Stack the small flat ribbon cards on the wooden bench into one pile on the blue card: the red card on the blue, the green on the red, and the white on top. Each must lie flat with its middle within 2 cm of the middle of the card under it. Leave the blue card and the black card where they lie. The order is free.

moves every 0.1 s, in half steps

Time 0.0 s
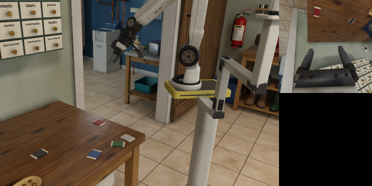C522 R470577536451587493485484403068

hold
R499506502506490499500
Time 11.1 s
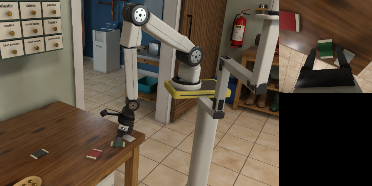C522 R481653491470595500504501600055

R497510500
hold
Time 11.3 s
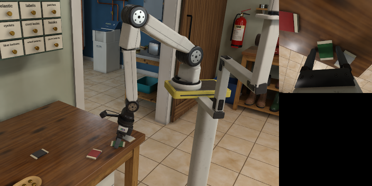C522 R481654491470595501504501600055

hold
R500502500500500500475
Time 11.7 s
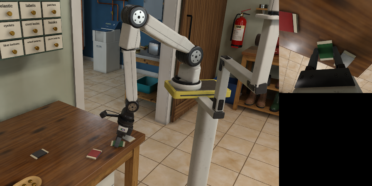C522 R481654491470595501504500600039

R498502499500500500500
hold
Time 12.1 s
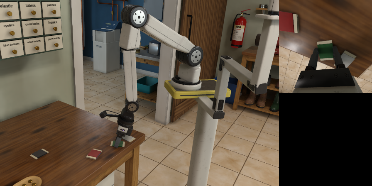C522 R480654491470595501504500600039

R500494500503494500500
R498486499506486499500
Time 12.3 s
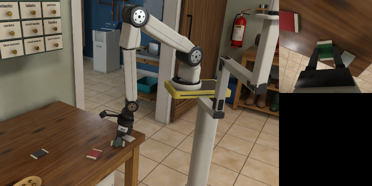C522 R480654491470595502501499600039

R496480495508478499500
R493474492510472497500
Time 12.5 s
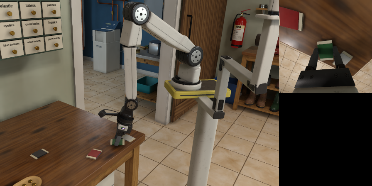C522 R480651490471596502492496600039

R487472488509468494500
R480474483509464492500
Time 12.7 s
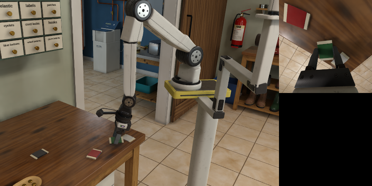C522 R478648489473596502480492598039

R477478478507460490500
R476484475504458491500
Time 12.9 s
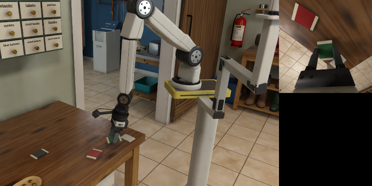C522 R476646486476597500465491593039

R478490476502464491500
R482494481499468492500
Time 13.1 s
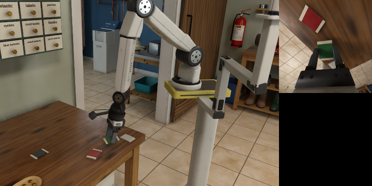C522 R474645484480598498453492588039

R482494481496470492500
R478496476495466494500
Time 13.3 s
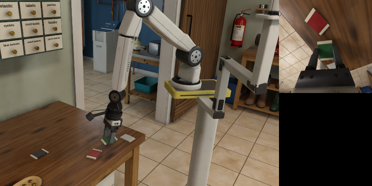C522 R472645482483598494443495582039

R475498474495460496500
R475500476494464498500
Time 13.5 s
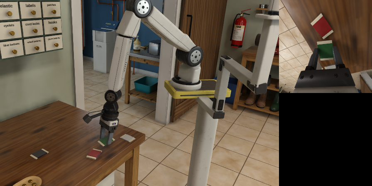C522 R469645479485598490431497573039

R480500480493472500500
R483500482490476500500
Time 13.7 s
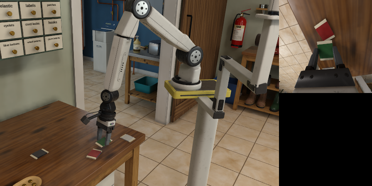C522 R467645477487598486425499566039

R482502481492472501500
R478504476490466503500
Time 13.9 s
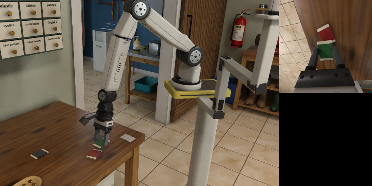C522 R465645475489598482418501557039

R476506475489464504500
R475506476490466507500
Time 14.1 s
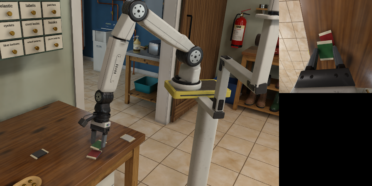C522 R462646472489597476411502546039

R478506479491470508500
R486508485494478508500
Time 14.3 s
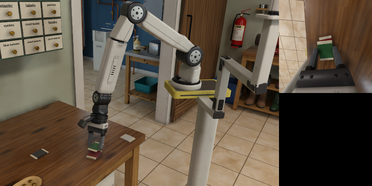C522 R460647470489595472407500537039

R490508490496484505500
hold
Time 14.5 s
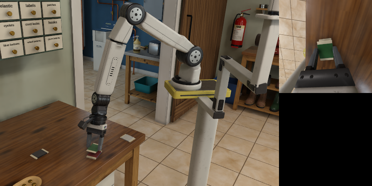C522 R459647469489595471405499532039

hold
R500502500
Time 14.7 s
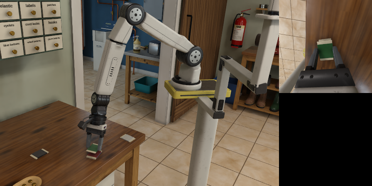C522 R459647469489595471405499532039

R498516499500498500500
R498530499501496498500
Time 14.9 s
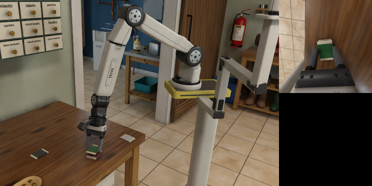C522 R459650469490595471405500531039

R500528500502496497500
R498516499
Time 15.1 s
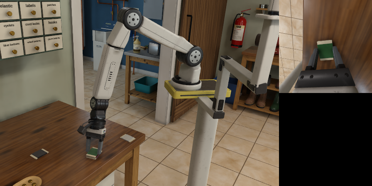C522 R459652469491595472405500530039

R500506500500498500500
hold
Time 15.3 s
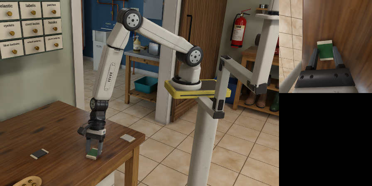C522 R459653469491595471404500529039

R500500500
hold
R500500500500500500516
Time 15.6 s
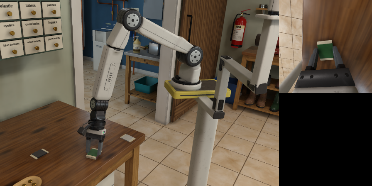C522 R459653469491595471404500529039

hold
hold
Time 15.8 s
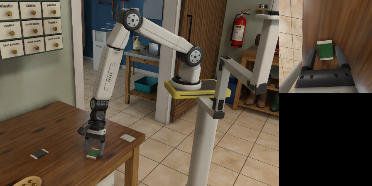C522 R459653469491595471404500529055

hold
hold
hold
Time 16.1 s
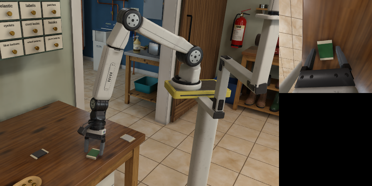C522 R459653469491595471404500529055

R503488502501502498500
R507476508502504497500
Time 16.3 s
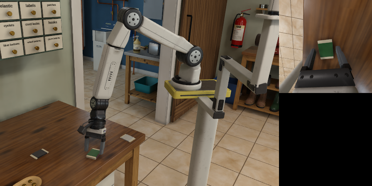C522 R459651470492596472405501530055

R515468516506508495500
R526468529512510494513
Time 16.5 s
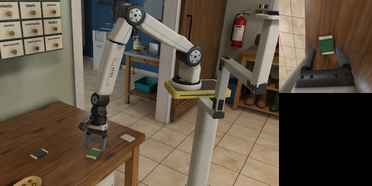C522 R461648472493597475406502533057

R536474539516510495500
R539480544518512496500
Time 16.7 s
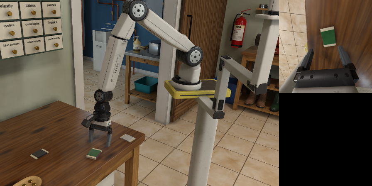C522 R465645476494598481407501537068

R534488538516512499500
R526494529512510504500
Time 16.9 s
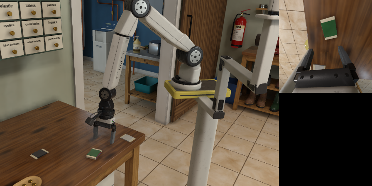C522 R469644480493599487409499541068

R522498524510508507500
R521498526508508506500
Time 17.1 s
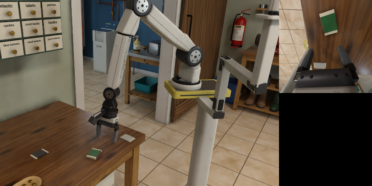C522 R471643483490599490410495544068

R527498530509508504500
R537500540508512503500
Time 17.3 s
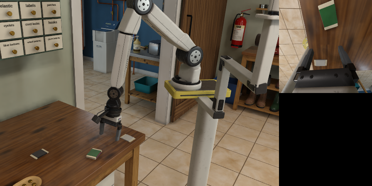C522 R474643486488599493412492546068

R538502543506512505500
R529504534501510506500
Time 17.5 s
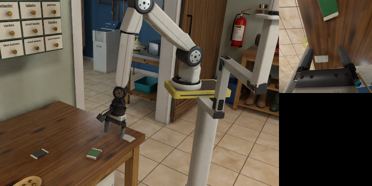C522 R478643490486599496414489550068

R524504525496508509500
R522504524494508511500
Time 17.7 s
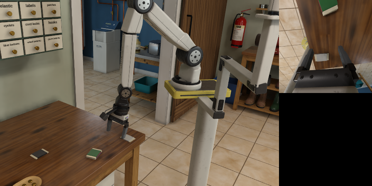C522 R480644493482598495416487552068

R522504524493508510500
R528506529490508507500
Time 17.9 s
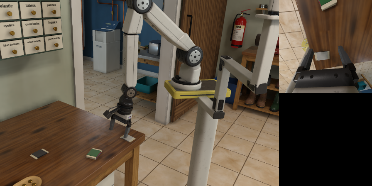C522 R482644495479597493418486555068

R536510535484508505500
R538512536480506500500
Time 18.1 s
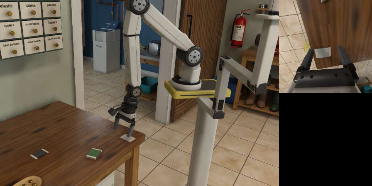C522 R487645499477596487420489558068

R538514533481506496500
R529516524486504495500
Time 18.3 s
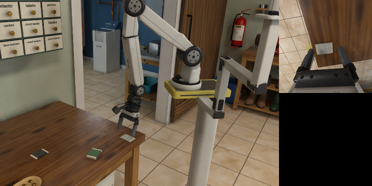C522 R490647503478596480421495561068

R520516517492502494500
R510510510495502496500
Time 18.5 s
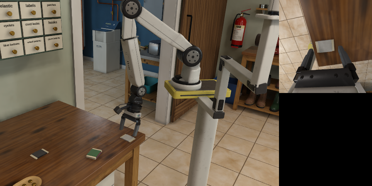C522 R492648504480596478421498561068

R505504504
hold
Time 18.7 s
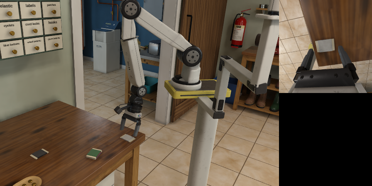C522 R492648504480595478421498562068

hold
R495518494498500499500
R491534488
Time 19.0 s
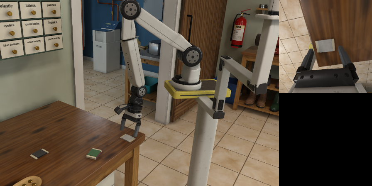C522 R492650504480595477421498562068

R493530490500500497500
R496518495
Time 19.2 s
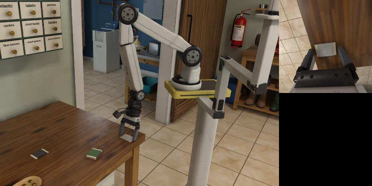C522 R491653503481595477421499562068

R500510497
hold
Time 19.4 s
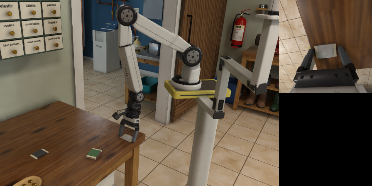C522 R491654502482596477421500562068

R498502499
R498502499500500500483
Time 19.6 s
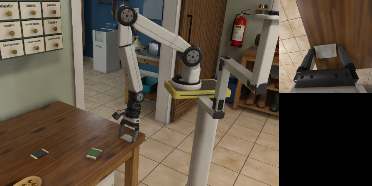C522 R491654502482596477421500562068

hold
R498502499499500502500
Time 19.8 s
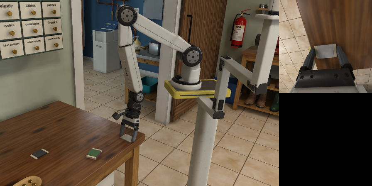C522 R491654502482596477421500562059

hold
hold
hold
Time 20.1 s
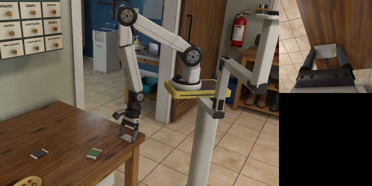C522 R491654502482595476421500561059

R498492499498506496500
R497482498497512490500
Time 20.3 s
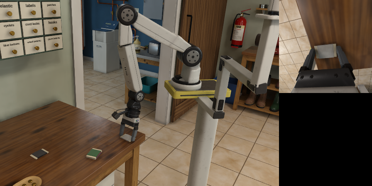C522 R491653502483596476423502564059

R493470492498520486500
R488466486498526486500
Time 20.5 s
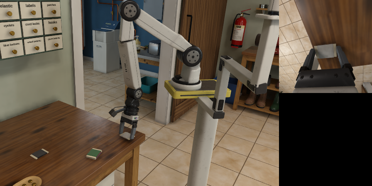C522 R490650501486596476429507570059

R481468478501526486500
R476474475502526487500
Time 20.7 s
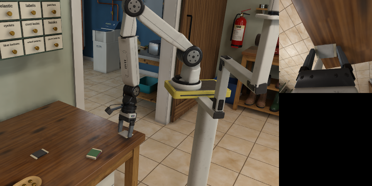C522 R488647498489597478436510576059

R473478472504528488500
R470484470506530492500
